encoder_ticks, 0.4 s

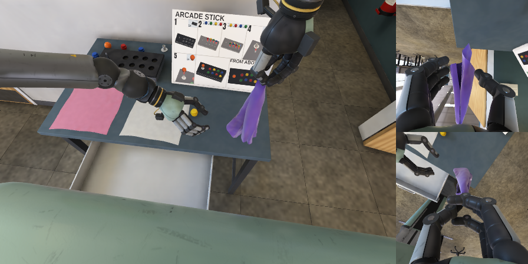R joints 145 22 -124 114 -60 41 -127, 460 -102 1165, 0 1 -100, 57 -82 -1, 0, tips 0 -7 143, 23 -14 125, 0 10 146, -23 -14 125. L joints 90 54 -117 115 -18 19 -29, 461 44 961, -1 -82 -57, 100 -1 -1, 49, tips 0 34 145, 23 -33 146, 0 -33 147, -23 -33 147. Torso joints 766. Base. Head 8 60. Camera 121 10 1476, 49 7 -87, 14 -99 0
3693,2296,633,3340,1371,2518,600,0,0,-7,143,23,-14,125,0,10,146,-23,-14,125,3077,2663,715,3352,1844,2269,1722,49,0,34,145,23,-33,146,0,-33,147,-23,-33,147,766,0,0,2048,2139,2729

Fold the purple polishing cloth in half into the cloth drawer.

3698,2292,628,3340,1378,2523,533,0,0,-2,141,23,-14,124,0,3,143,-23,-15,124,3051,2673,717,3347,1876,2286,1708,49,0,35,145,23,-33,147,0,-33,147,-23,-33,147,766,0,0,2048,2138,2727
